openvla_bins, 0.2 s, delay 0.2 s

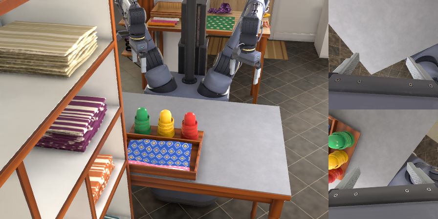R -115 -205 1572, 1 84 55, -39 -50 77, 110. L 340 -142 1475, 2 83 55, -69 -39 61, 110. Base. Camera 940, -2 -84 -55

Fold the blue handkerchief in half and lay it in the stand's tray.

done
